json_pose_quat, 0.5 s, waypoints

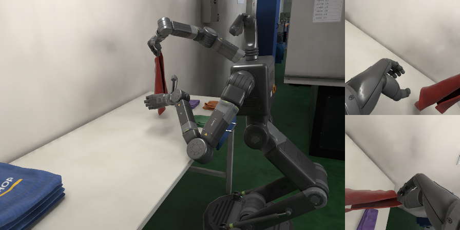R 578 -53 1192, 2 -55 -83, 98 -17 14, 0, tips 16 39 124, 22 51 126, 5 50 125, -13 47 121, -27 49 110. L 516 125 972, 54 -77 -34, -82 -58 0, 46, tips 15 -16 124, 21 -77 125, 4 -78 125, -13 -78 122, -28 -80 109. Base. Camera -205 1444 1405, 40 -85 -33, -91 -41 -3
{"right": {"position": [0.578, -0.053, 1.192], "rotation": [0.232, 0.745, 0.601, -0.171], "gripper": 0.000, "thumb": [0.016, 0.039, 0.124], "index": [0.022, 0.051, 0.126], "middle": [0.005, 0.050, 0.125], "ring": [-0.013, 0.047, 0.121], "little": [-0.027, 0.049, 0.110]}, "left": {"position": [0.516, 0.125, 0.972], "rotation": [0.263, 0.727, -0.376, 0.510], "gripper": 0.046, "thumb": [0.015, -0.016, 0.124], "index": [0.021, -0.077, 0.125], "middle": [0.004, -0.078, 0.125], "ring": [-0.013, -0.078, 0.122], "little": [-0.028, -0.080, 0.109]}, "base": [0.000, 0.000, 0.000]}

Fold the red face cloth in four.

{"right": {"thumb": [0.021, 0.079, 0.101], "index": [0.018, 0.027, 0.113], "middle": [0.005, 0.040, 0.119]}, "left": {"thumb": [0.015, -0.017, 0.124], "index": [0.021, -0.076, 0.125], "middle": [0.004, -0.077, 0.125], "little": [-0.028, -0.079, 0.109]}}
